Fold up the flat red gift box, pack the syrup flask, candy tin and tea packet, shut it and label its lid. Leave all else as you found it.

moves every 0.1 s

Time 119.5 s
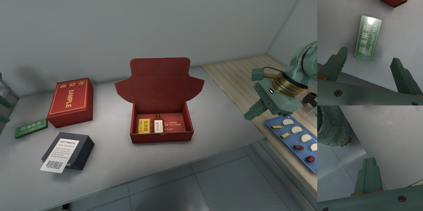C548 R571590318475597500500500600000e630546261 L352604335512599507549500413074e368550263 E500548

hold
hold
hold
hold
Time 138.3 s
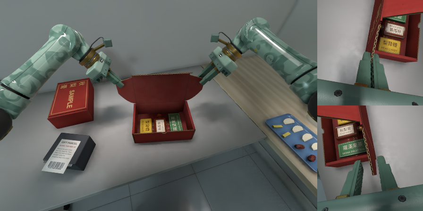C548 R539587363441581494492502600026e593553298 L462587358559581503507499400002e400563294 E500548

R498502500500499500474
R500499499
hold
hold
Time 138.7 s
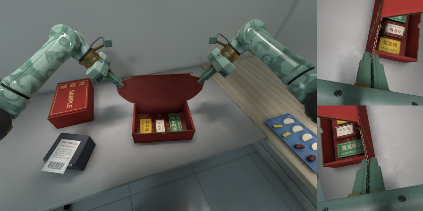C548 R539588363441581493491502600002e592553298 L462587358559581503507498400002e400563294 E500548

R500499498500503500500 L500499498500498500500
R499499495500513499500 L501499495500487500500
R499498490500525499500 L502499492500475501500
R498498487500530500500 L504499489500469501500
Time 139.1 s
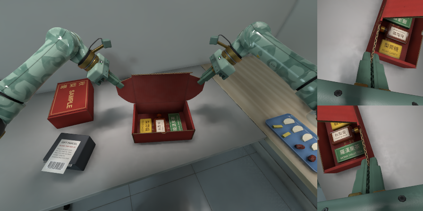C548 R539588361442581505511502599002e600555293 L462587357557581514526499403002e395564290 E500548

R497498487500531500500 L505499489500468501500
R495498489499531499500 L505499490499469501500
R494499490499531499500 L506500491499470501500
R493499490500531499500 L508500492499469501500e503501503
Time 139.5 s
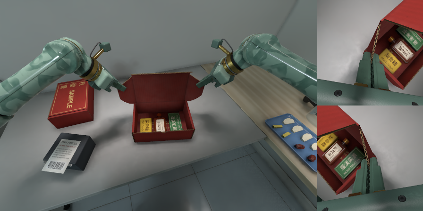C548 R537588356451581531555501583002e610556285 L465587352544581539567499426002e389564285 E500548

R492499490500531500500 L509500492499469501500
R491499492499530500500 L510500494499469501500
R490499493499530500500 L510499495500470501500
R489499493500531500500 L511500495501470501500
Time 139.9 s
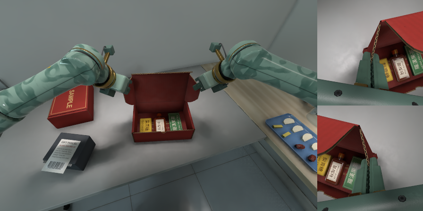C548 R533588352471581550587501549002e610553286 L469587349521581554594499465002e395563290 E500548

R489499493501531500500 L511500495502470501500
R488500494503530500500 L512501495503469501500
R490502493505528501500 L512502494505472500500
R495508487514517502500e489508505 L508508489514483501500
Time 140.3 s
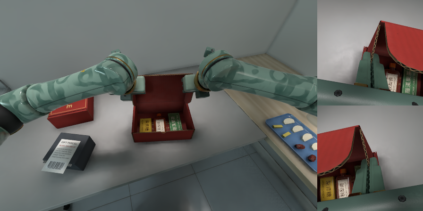C548 R529588349497579562600500505002e599552294 L474588347494579562599499510002e408561298 E500548

R499514481522506502500 L504514482523495502500
R502516477526501501500 L502516477526499503500
R502518478526500501500 L501517478526500504500
R502520481526500501500 L501520481527500504500
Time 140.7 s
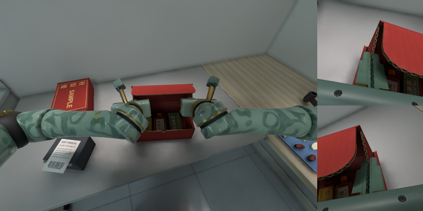C548 R529595341498551586600503501002e602565288 L475594338490551585599496514002e409572294 E500548

R502522482527500501500e500532482 L501522482527500503500e505535480
R501524484527500501500e496529484 L501524484527499503500e507537477
R501524486525500501500e492528486 L500523486525499503500e508533477
R500515491515500500500 L500514492515499503500e506520485
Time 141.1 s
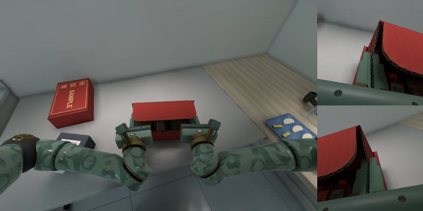C548 R529605334497513599600506502002e601578281 L475604332489513599599494512002e411586285 E500548

L500505497505499502500
R499500499500500500500 L500500500
hold
hold
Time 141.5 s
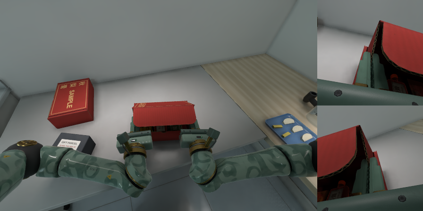C548 R529606333497509600600506503002e600580281 L475606331489509599599494512002e411588284 E500548

R500499491
R500498483500500499523
R500497478
R501497480499499499500
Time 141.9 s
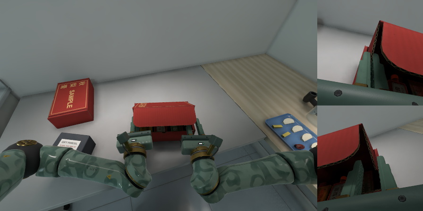C548 R530605326497509600600505502025e601582278 L476606331489509599599494511002e411588284 E500548

R506498489500499493500
R511499496501498484500e509488503
R514501502501494477500e513475509
R513502505500490472500e517465512
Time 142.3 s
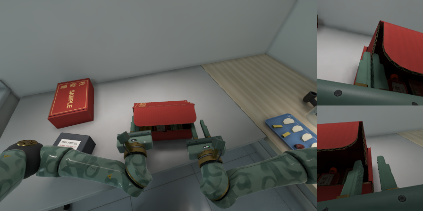C548 R534606325493509599597479509025e605577278 L475606331489509599599495512002e411588284 E500548

R513501507499488471500e517462511
R513501508498487470500e518463506
R512500510497488471500e520467498
R511498512495488471505e521470491
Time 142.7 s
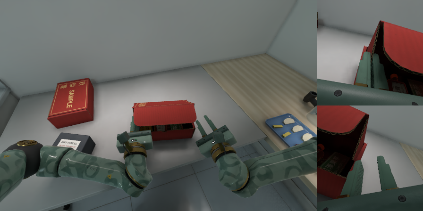C548 R539606328481517597579445525025e613562280 L475605331489509599599495512002e411588284 E500548

R509495516492488471500e520469490
R507493519490487472500e516468492
R505491521489487473500e511467496
R504490520487487473500e504464502
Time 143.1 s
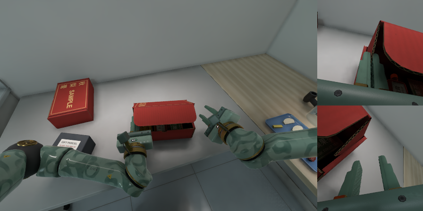C548 R543603337475543587539422549030e619548277 L475605331488509599599495512002e411588284 E500548

R502486516483486476500e501457504
R500483511479486481507e497452505
R498481506477486486500e494454504
R496480502475486490513e487451506 Le501501499
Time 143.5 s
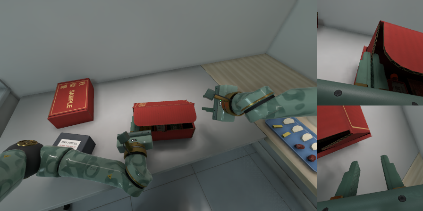C548 R543596341473573563506436576047e618530279 L475606331488509599599495512002e411588284 E500548

R493478497474489493500e480448508
R491477494474493495500e478458509
R486479489473495497510e478476512
R479479482470497498500
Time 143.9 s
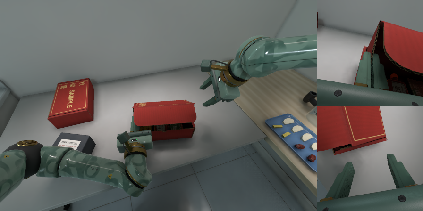C548 R539587339473590533495465593057e610513283 L475606331488509599599495512002e411588284 E500548

R468484478471498499509
R453495477476499499500
R447506480482499499505
R450510484488500499500e456501524
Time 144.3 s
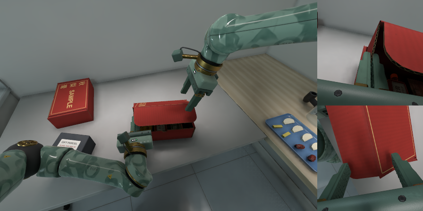C548 R518585330474597497493501600071e593509293 L476605331488509599599495512002e412588284 E500548

R456510488492500500500e461501518
R463508492e469503513
R468508496
R470508498
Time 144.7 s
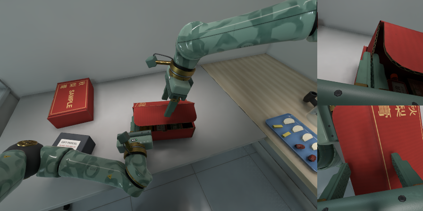C548 R503588327474596492493506600071e578510300 L475605331488509599599495512002e411588284 E500548

R469507497
R469507497
R475506497
R487503498
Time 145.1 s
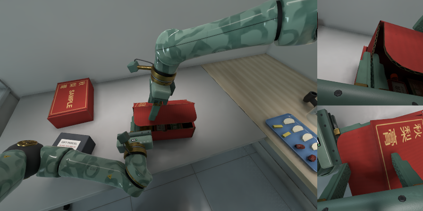C548 R491591326475596492493506600071e567512303 L476605331488509599599495512002e412588284 E500548

hold
hold
hold
hold
R502502500502499500500
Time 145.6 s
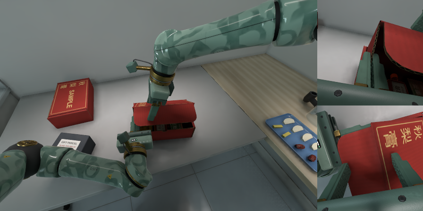C548 R491591326474596492493506600071e567512303 L475605331488509599599495512002e411588284 E500548

R503504500503499500496
R503504499504499500500e501497499
R503504499504498500500e502495498 L500499498
L501499491
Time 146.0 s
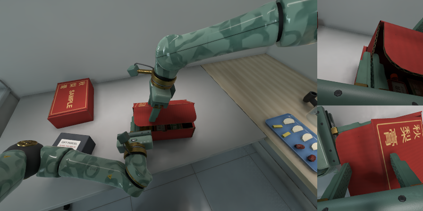C548 R492593326474597496491501600067e568511303 L475605331488509599599495512002e411588284 E500548

L502498484500500500520e500514486
R501500500 L503497479e500519481
L501498480500500501500e499516482
L496499486500501507500
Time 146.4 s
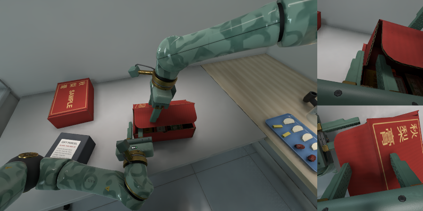C548 R492594326474597497490500600067e568511303 L476605323488510599599496512022e411594277 E500548

R500500500 L490499493499502515500
L487500499497506523500
L486501503495510529505
L486502505494513531500e477462522
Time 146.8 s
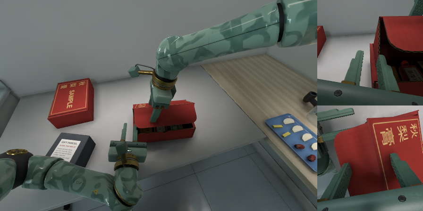C548 R492594326474597497490500600067e568511303 L471605322494510599596528503027e404588280 E500548

L486501506493513531500e480457524
L487499509491513531500e482452522
L488497513488513530500e484447520
L489494516486513528500e487440519
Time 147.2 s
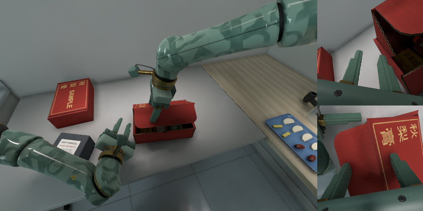C548 R492594326474597497490500600067e568511303 L466605325506521598576563482027e396567289 E500548

L490492520483512526500e491434517
L490492524478509519500e492431510
L490494525473504510500e493437502
L492496522472497497500e492451496
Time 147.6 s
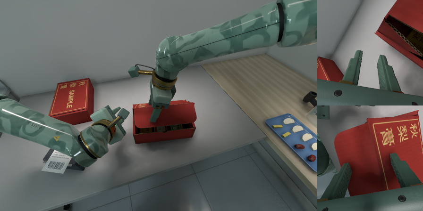C548 R492594326474597497490500600067e568511303 L461603336509555583547572448027e392539294 E500548

L495498517474490486496e492470493
L497500513475486481500e493481493
L498502511476485479497
L498502510477484479500
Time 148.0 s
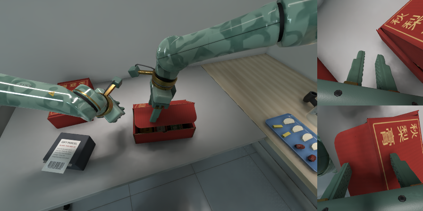C548 R492593326474597497490500600067e568511303 L459602342513579559571534438019e389529291 E500548

L498501509479485481500
L499500505487491487500
hold
hold
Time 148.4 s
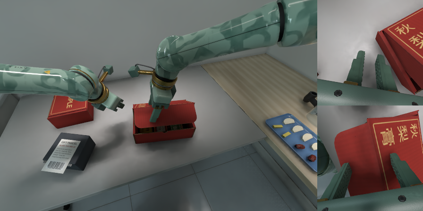C548 R492593326474597497490500600067e568511303 L459603345522586545583508445019e387529289 E500548

hold
L499502504490493492496
L498503508480487483492
L497502511478485479500
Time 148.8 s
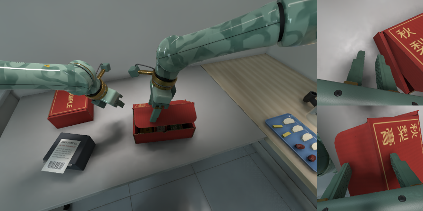C548 R492593326474597497490500600067e568511303 L458603347528589535588490453019e387529289 E500548

L497501511478484479489
L498501511477484479500
L500503512477484479500
L504506516478484479500
